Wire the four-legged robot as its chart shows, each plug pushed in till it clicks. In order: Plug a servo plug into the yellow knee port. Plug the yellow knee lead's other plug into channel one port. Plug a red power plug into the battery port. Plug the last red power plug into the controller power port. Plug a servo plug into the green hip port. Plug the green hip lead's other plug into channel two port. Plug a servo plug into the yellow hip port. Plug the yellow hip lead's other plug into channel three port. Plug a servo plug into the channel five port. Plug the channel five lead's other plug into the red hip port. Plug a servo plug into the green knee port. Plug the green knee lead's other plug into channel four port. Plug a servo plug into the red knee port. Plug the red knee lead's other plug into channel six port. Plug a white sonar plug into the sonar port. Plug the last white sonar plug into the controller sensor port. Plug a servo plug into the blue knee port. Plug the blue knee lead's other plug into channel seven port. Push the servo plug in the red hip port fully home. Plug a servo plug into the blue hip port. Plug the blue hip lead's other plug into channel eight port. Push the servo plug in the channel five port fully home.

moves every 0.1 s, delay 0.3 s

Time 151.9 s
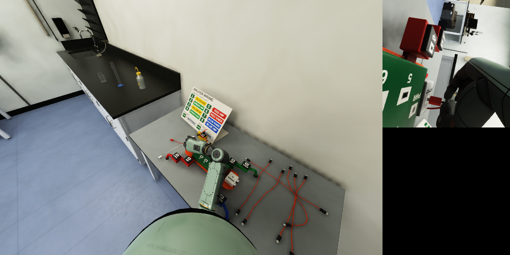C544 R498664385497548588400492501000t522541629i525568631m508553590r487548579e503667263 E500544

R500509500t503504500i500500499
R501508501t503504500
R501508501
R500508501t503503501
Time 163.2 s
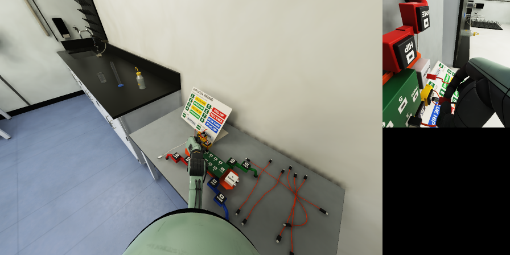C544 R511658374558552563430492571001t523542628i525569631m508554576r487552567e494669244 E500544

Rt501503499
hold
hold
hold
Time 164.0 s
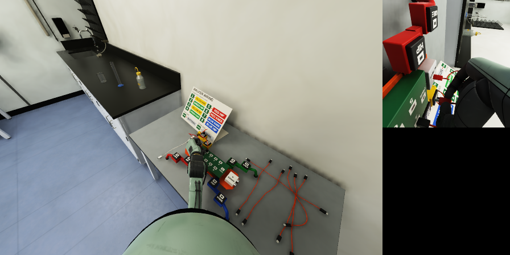C544 R511661374558552562431492572001t523541629i524569631m508554577r487552568e494669242 E500544

hold
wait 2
R500506500501500500500
R500512500502500501500
R500512499
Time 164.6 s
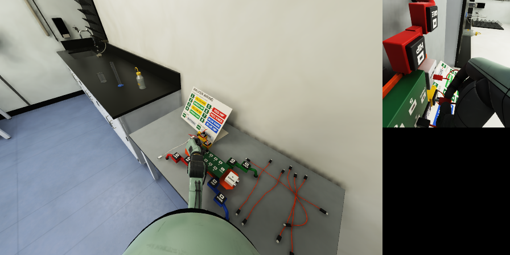C544 R511661374558552562431492572001t523541629i524569631m508554577r487552568e494669242 E500544

R501508499
R501506500
R500504500
R500503500
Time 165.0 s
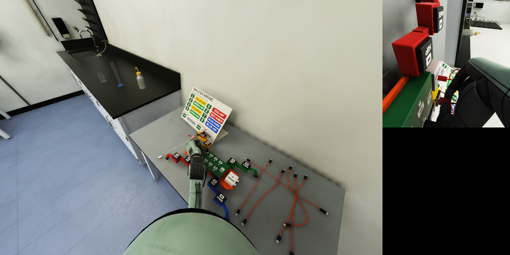C544 R511665374558552563431490571001t523541629i524569631m508554577r487552568e494669239 E500544

R500503500
R500503500
R500503500
hold
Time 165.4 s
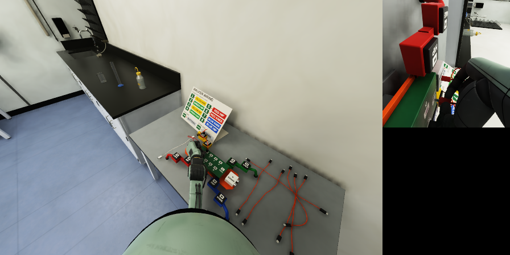C544 R511667374558551563431491571001t523541629i524569631m508554577r487552568e494669238 E500544

Rt500504499m500500501r500499501
Ri501495497r499500500
R500501500t500505498i501494497m500500499r500500499
Rt501508497i501492496m500500499
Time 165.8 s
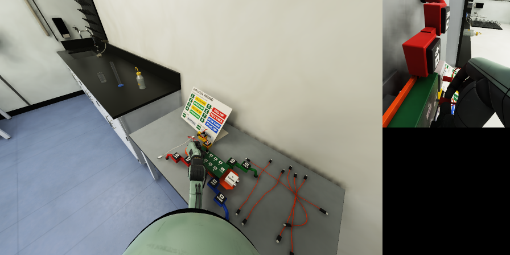C544 R511668374558551563431490571001t523541628i524569631m508554577r487552568e494669238 E500544

R500503500t502512495i502488494
R500505500t502514494i503486492
R501506501t502514493
R501507501i503485491
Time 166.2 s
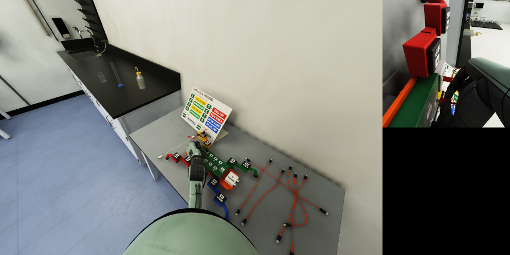C544 R511668374558551563431490571001t522541628i524569630m508554576r486551568e494669238 E500544

R501508500t503514494m500500499
R501509501
hold
hold
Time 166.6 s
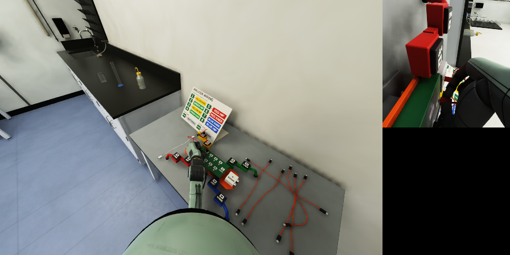C544 R511669374558551563431490571000t521542628i526569631m508554576r487551568e494669238 E500544

hold
R500501500
R499498500
hold
R500498500
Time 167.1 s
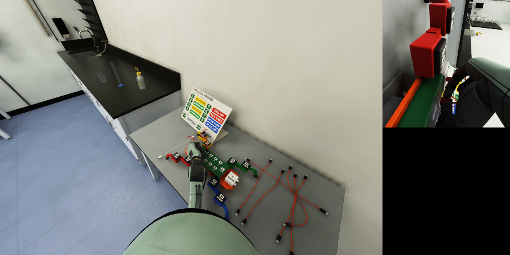C544 R511670374558551563431490571000t521543628i527569631m508554576r487551568e494669238 E500544

Rt504510495i500489493r500501499
Rt504506498i499492496
Rt503505498i500493496
Rt500502499i501498499r500499501
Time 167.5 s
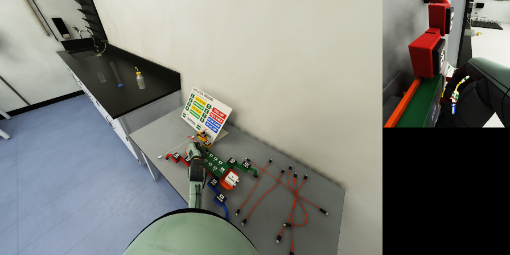C544 R511670373558552563431491571000t521542629i527568631m508554576r487551568e494669237 E500544

Rt499501499i501500500
Rt499500500i501501500
Rt499500500i500501500
Rt500499500i501501500
